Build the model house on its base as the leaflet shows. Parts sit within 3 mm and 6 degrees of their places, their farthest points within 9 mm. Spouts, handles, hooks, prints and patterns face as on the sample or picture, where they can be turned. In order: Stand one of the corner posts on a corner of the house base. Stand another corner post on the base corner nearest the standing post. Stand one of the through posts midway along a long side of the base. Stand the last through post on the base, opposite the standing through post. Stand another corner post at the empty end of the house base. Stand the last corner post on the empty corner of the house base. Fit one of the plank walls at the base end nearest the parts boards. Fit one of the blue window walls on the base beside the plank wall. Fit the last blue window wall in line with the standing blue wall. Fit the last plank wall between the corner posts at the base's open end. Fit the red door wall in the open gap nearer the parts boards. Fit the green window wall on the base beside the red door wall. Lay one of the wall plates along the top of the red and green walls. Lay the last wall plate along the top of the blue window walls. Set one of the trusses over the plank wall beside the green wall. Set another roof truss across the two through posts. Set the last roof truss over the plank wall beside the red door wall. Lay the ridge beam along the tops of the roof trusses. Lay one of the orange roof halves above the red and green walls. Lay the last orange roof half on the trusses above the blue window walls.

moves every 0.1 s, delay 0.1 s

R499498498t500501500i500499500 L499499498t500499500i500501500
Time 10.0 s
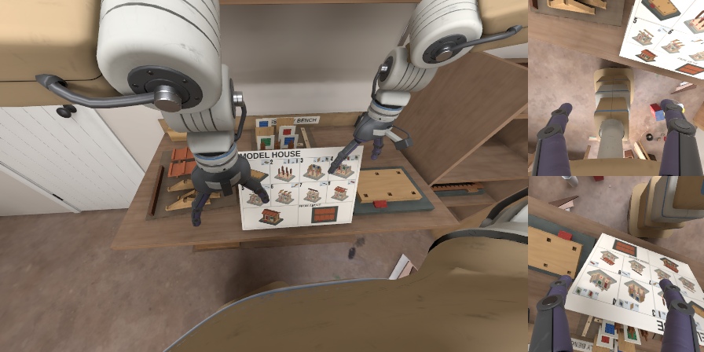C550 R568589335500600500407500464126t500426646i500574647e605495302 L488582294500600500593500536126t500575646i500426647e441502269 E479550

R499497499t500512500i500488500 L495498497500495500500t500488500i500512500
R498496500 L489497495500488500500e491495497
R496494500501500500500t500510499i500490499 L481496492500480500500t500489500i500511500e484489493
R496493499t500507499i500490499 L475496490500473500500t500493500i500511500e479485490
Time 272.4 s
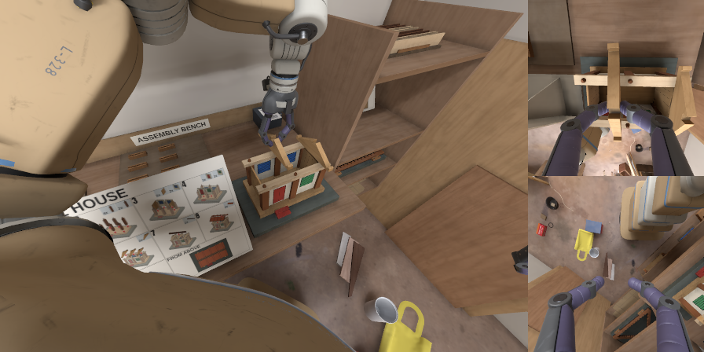C549 R600566261499600499410500543034t500475646i500525647e625494213 L515580347493600499589506546009t500511645i500486646e472501315 E525550

L518508491
L505512496
L498509499
hold
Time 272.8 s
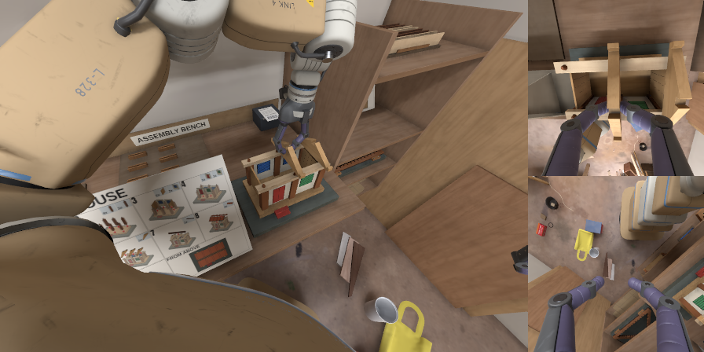C549 R600566261499600499410500543034t500475646i500525647e625493213 L521584344492600498590508542009t500511645i500486646e481505311 E525550

hold
L499499498
hold
L498502499
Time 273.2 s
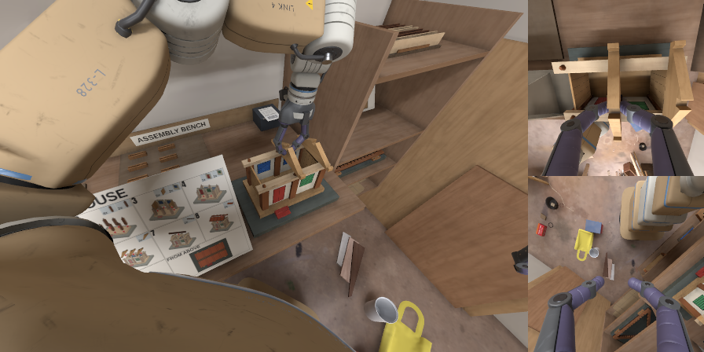C549 R600566261499600499410500543034t500475646i500525647e625494213 L522585344493600498590507543009t500511645i500486646e481506312 E525550

L497505500500499499500
L497507500
L498507499
L498506499
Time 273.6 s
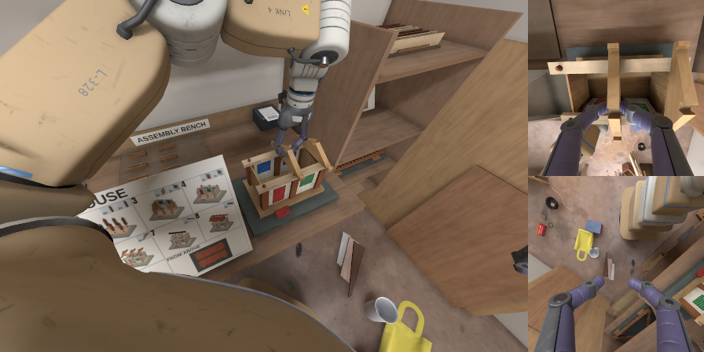C549 R600566261499600499410500543034t500475646i500525647e625494213 L522587344493600498590507543009t500511645i500486646e481507313 E525550

L498506499
L498507498
L499507498
L499505498
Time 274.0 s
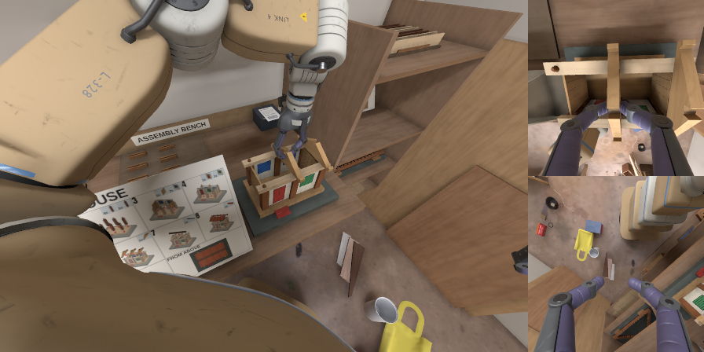C549 R600566261499600499410500543034t500475646i500525647e625494213 L522589344493600498590507543009t500511645i500486646e481508314 E525550

L498504499
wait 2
L498502499500501500500t500487494i500522490
L498500499t500501500i500501500
L498500499t500502500i500498500
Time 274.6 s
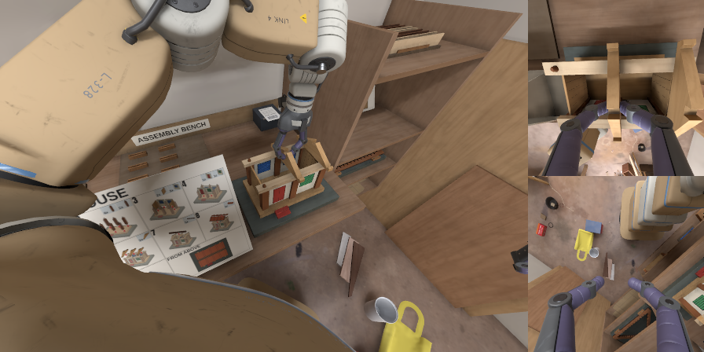C549 R600566261499600499410500543034t500475646i500525647e625494214 L522589344493600498590507543009t500511645i500485646e481508314 E525550

L498498499t500504500i500497500
L498490498t500508500i500495500
L498481498t500508501i500494500
L496476499i500497500
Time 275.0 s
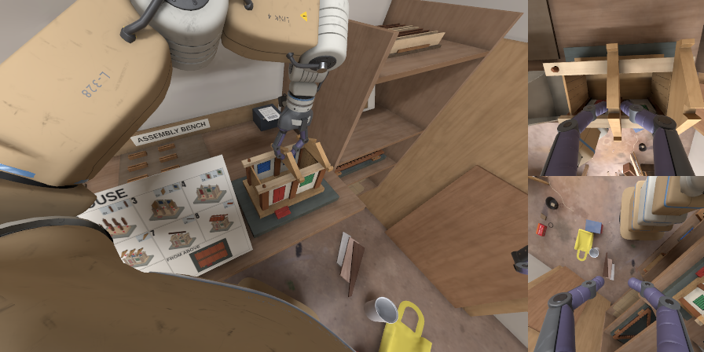C549 R600566261499600499410500543034t500475646i500525647e625494213 L522588344493600498590507543018t500516645i500481646e481507313 E525550

L493476500500499500500
L482482503500496500500
L469490508500493499500
L457499512500491499500e460489517
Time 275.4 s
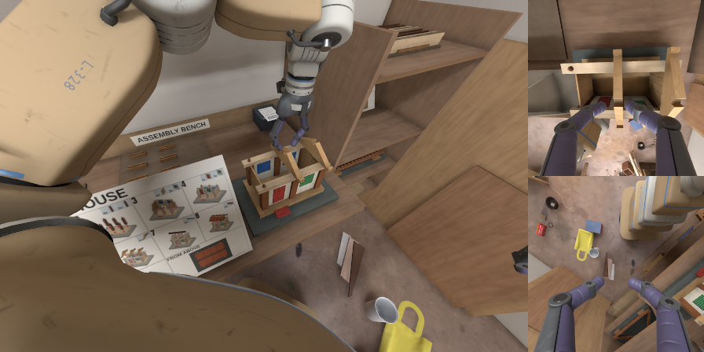C549 R600566261499600500410500543034t500475646i500525647e625494213 L519579345493600499589507545027t500522646i500478647e478502312 E525550

L450506513500489499500
L450511513500489499500
L451514513500489499500
L452516514501489500500
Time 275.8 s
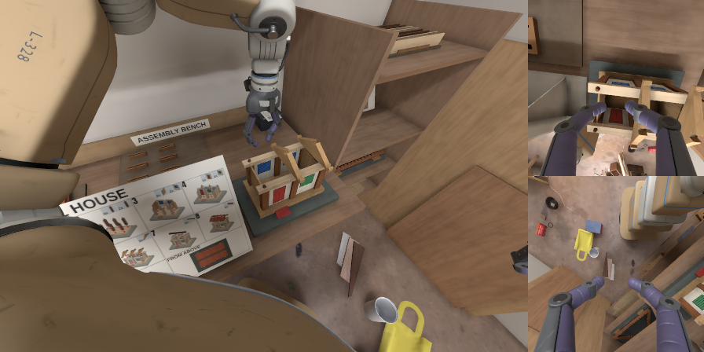C549 R600566261499600499410500543034t500475646i500525647e625494213 L500581351496600498582505558027t500522646i500478647e459499319 E525550

L453517514501489500500
L453518515501489499500
L452519516501489499500
L454520516500489500500
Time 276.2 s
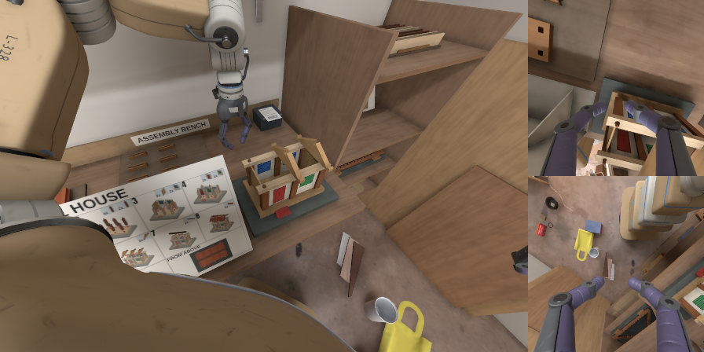C549 R600566261499600499410500543034t500475646i500525647e625494213 L480589357497600498571503570027t500522646i500478647e441503324 E525550

L455520516500489500500
L458520516501489499500
L462519515502490499500
L470515512501492500500
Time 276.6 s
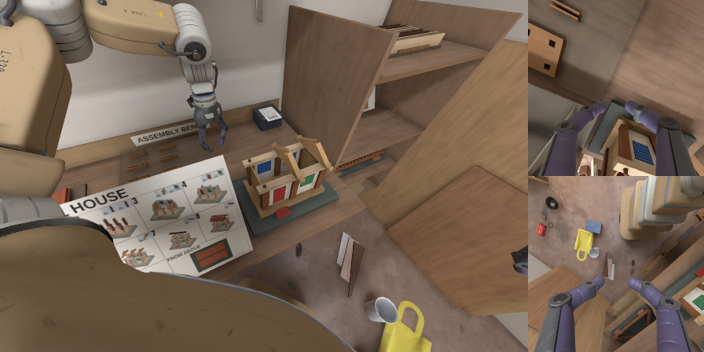C549 R600566261499600499410500543034t500475646i500525647e626494213 L462598364499600498559502581027t500522646i500478647e428510326 E525550

L478510508501495500500
L489504503
L496500500501499501500
hold
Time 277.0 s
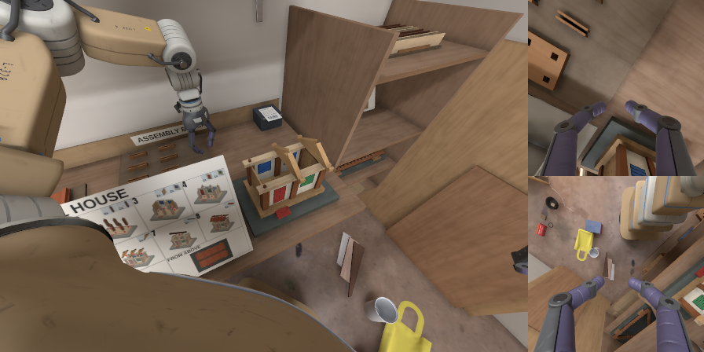C549 R600566261499600499410500543034t500475646i500525647e626494213 L452603369500600499552501585027t500522646i500478647e423514326 E525550

L501498498500500500500
hold
B500500505
B499501515
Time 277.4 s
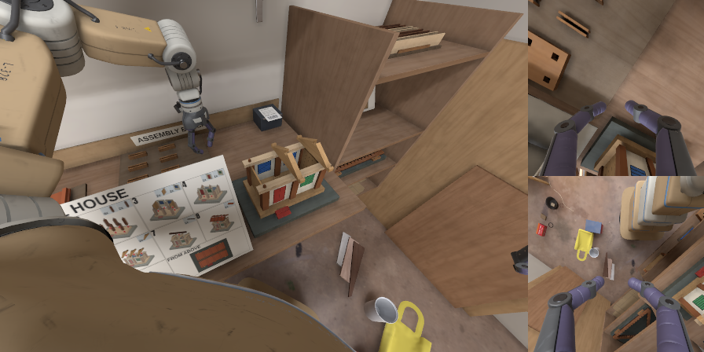C549 R600566261499600499410500543034t500475646i500525647e626494213 L452603369499600499552501586027t500522646i500478647e423514327 E525550

B499502526
L499499499 B499503536
B498503546
B497504556
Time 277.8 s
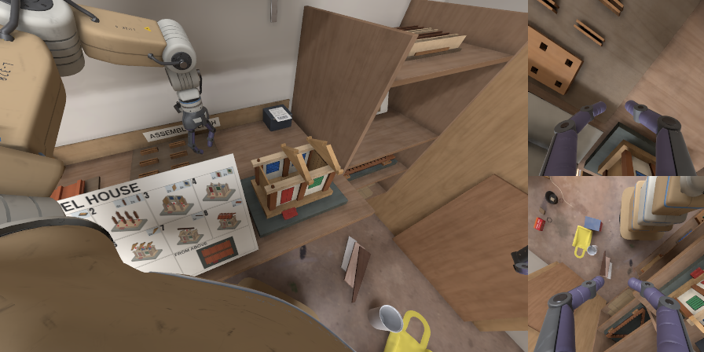C549 R600566261499600499410500543034t500475646i500525647e625494213 L452603369499600499552501586027t500522646i500478647e423514327 E525550

B497504562
B497505568
B497505575
B497506580
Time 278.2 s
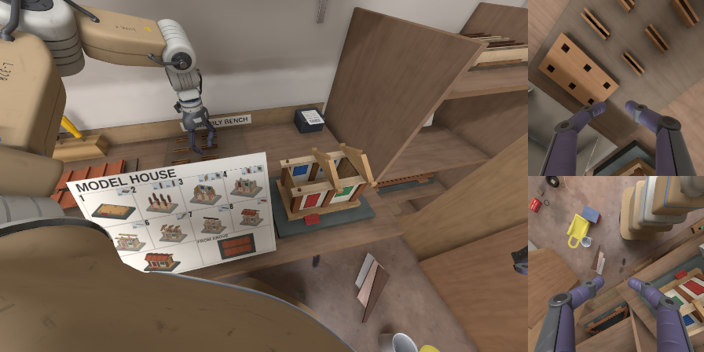C549 R600566261499600499410500543034t500475646i500525647e625494213 L452603369499600499552501586027t500522646i500478647e423514327 E525550

B497506580
B496506582
B496505581
B496505578
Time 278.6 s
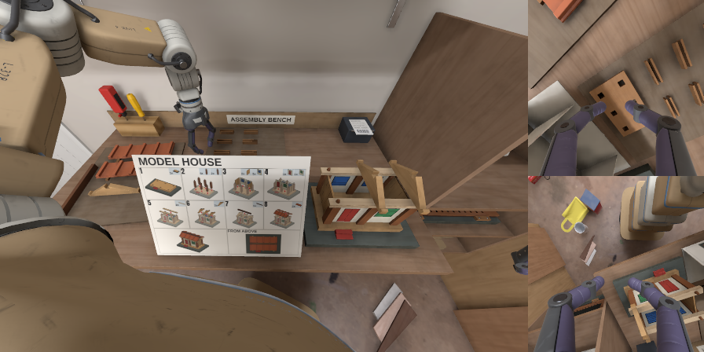C550 R600566260499600499410500543034t500475646i500525647e626494213 L452604369499600499552501586027t500522646i500478647e423514326 E525550

B497505575
B497505570
B498505564
B498504556
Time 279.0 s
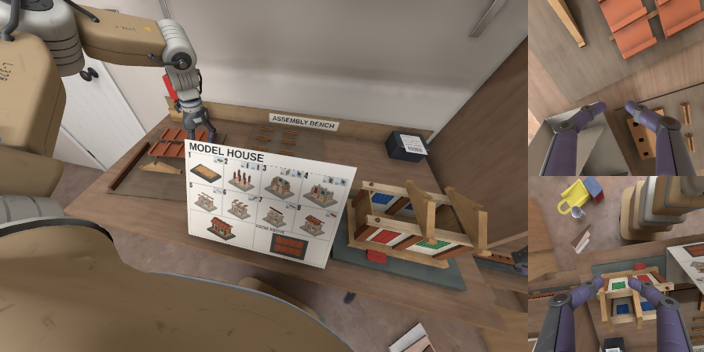C549 R600566261500600499410500543034t500475646i500525647e626494213 L452603369499600499552501586027t500522646i500478647e424514327 E525550

B498503545
B498503536
B499502525
B499501514
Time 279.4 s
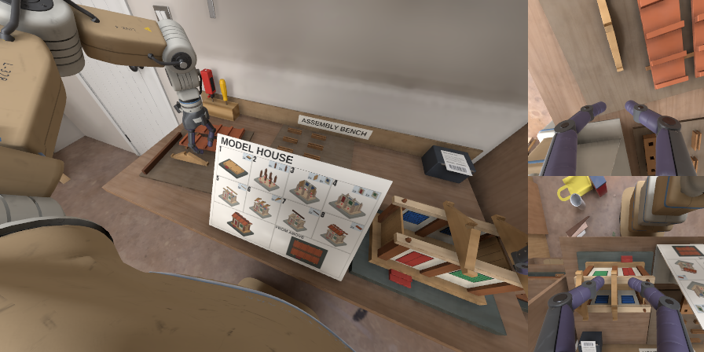C549 R600566261500600499410500543034t500475646i500525647e626494213 L452603369499600499552501586027t500522646i500478647e424514326 E525550

hold
hold
hold
hold
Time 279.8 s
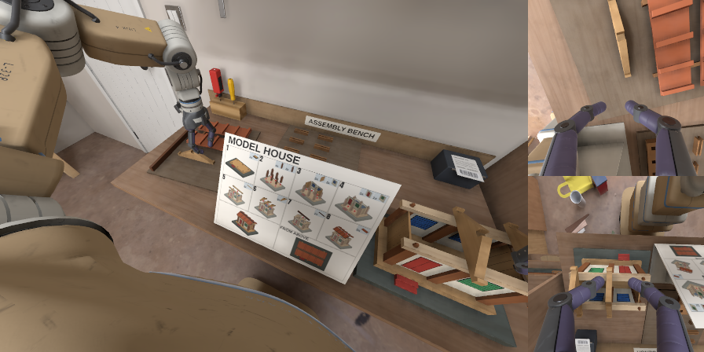C549 R600566261500600499410500543034t500475646i500525647e626494213 L452603369499600499552501586027t500522646i500478647e424514327 E525550

hold
L492502504500498500500
L484507510500495500500e498512503
L475512516501492500500e496520505
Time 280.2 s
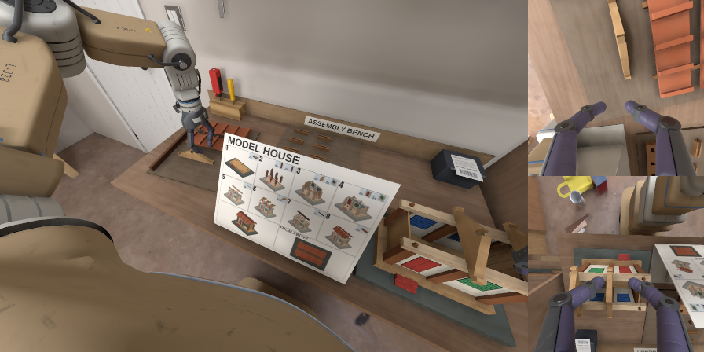C549 R600566261499600499410500543034t500475646i500525647e625494213 L450604370499600499550501587027t500522646i500478647e423514327 E525550

L469514520501491500500e498524506
L465515521501490500500e503521506
L467513521501490500500e508519506
L473509520501493500500e517521508
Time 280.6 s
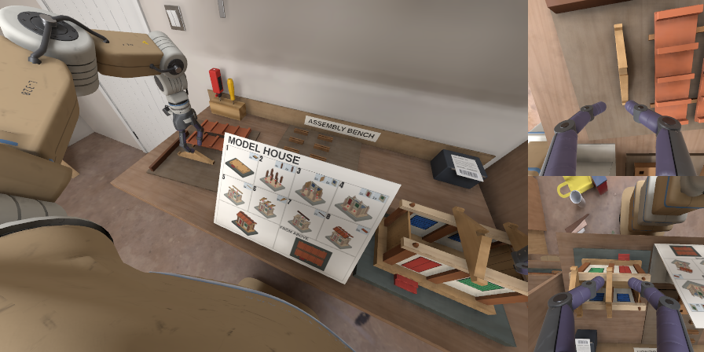C549 R600566261500600499410500543034t500475646i500525647e626494213 L437611379500600499538501593027t500522646i500478647e422522329 E525550

L482506517501496500500
L492507511
L498509503
L500506499
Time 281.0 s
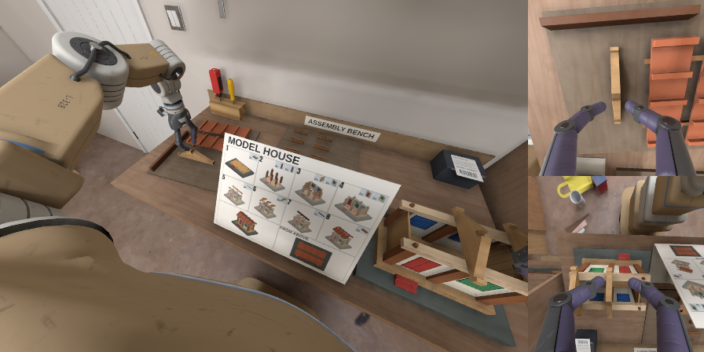C550 R600566261500600499410500543034t500475646i500525647e626494213 L431615385500600500533500594027t500522646i500478647e429530331 E525550

hold
L500499498
hold
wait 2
L501497498
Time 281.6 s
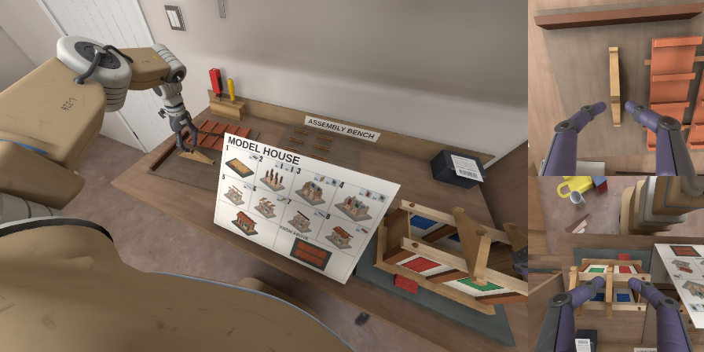C549 R600566261500600499410500543034t500475646i500525647e626494213 L431617386500600500533500594027t500522646i500478647e429532332 E525550

L502497498
hold
hold
L500498497
hold
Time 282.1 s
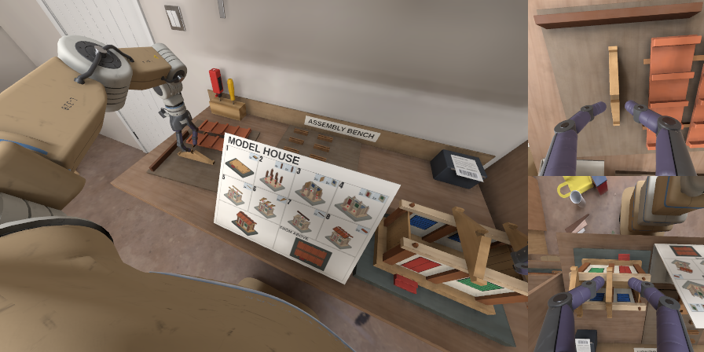C549 R600566261500600499410500543034t500475646i500525647e626494213 L431616386500600500533500594027t500522646i500478647e430531332 E525550

L499504497
L498515496
L498521496e504520502
L499521497500501500500e507520502
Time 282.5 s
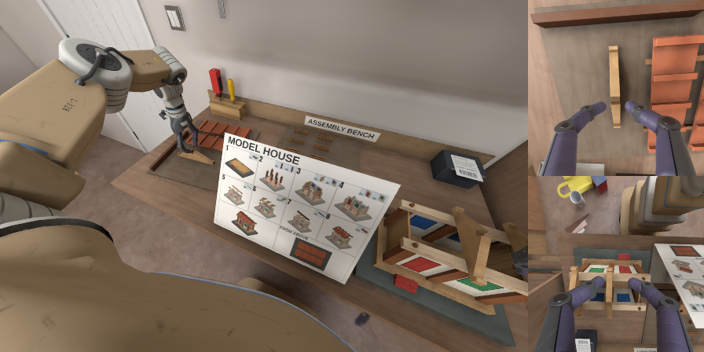C549 R600566261500600499410500543034t500475646i500525647e626494213 L431619385500600500533500594027t500522646i500478647e429533332 E525550

L500515497
L500506497500500500500
hold
hold
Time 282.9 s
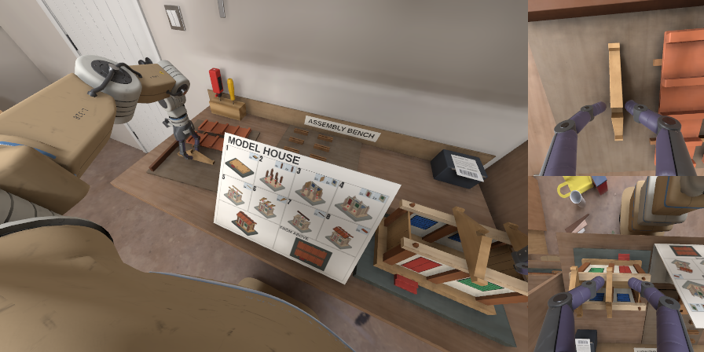C550 R600566260500600499410500543034t500475646i500525647e626494213 L430626385500600500533500594027t500522646i500478647e430538332 E525550

Lt500495500i500505500
hold
L500498498t500495500i500505500
Lt500495500i500505500
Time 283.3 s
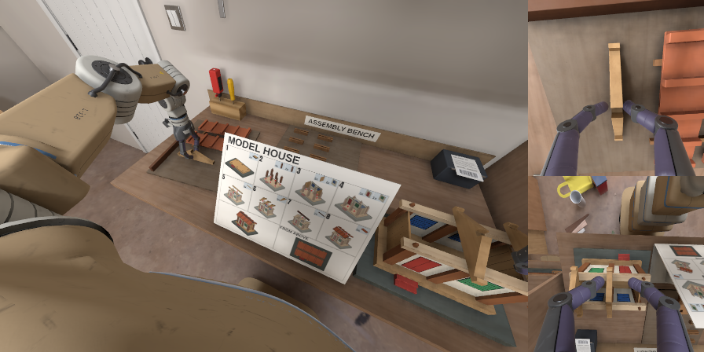C549 R600566261500600499410500543034t500475646i500525647e626494213 L430626385500600500533500594019t500517646i500482647e430538332 E525550

Lt500495500i500505500
Lt500495500i500505500
Lt500495498i500508497
Lt500485492i500523488
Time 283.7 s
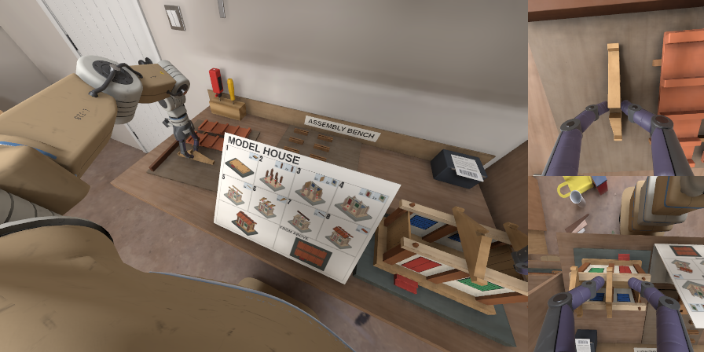C549 R600566261500600499410500543034t500475646i500525647e626494213 L430626385500600500533500594012t500514647i500485647e430538332 E525550

Lt500475486i500536478
Lt500473484i500538475
L500496497i500538476
L501487497
